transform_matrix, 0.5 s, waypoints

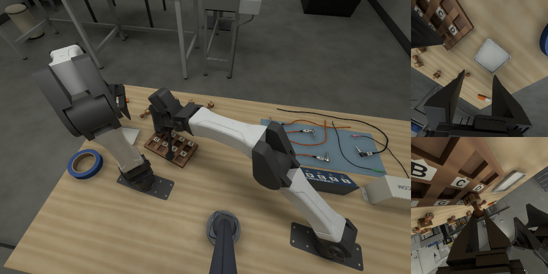R 253 335 880, 34 71 -61, -74 60 29, 16. L 217 457 925, 22 -13 -97, -50 84 -23, 60. Camera -93 23 1453, 53 18 -83, 32 -95 0
right matrix: -0.579 -0.741 0.339 0.253 -0.354 0.604 0.714 0.335 -0.734 0.293 -0.612 0.880; gripper: 0.016
left matrix: -0.840 -0.496 0.220 0.217 -0.529 0.838 -0.132 0.457 -0.119 -0.227 -0.967 0.925; gripper: 0.060

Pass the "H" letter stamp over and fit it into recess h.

right matrix: -0.573 -0.744 0.345 0.255 -0.332 0.596 0.732 0.340 -0.750 0.304 -0.588 0.879; gripper: 0.013
left matrix: -0.840 -0.497 0.220 0.217 -0.530 0.838 -0.132 0.457 -0.119 -0.227 -0.967 0.925
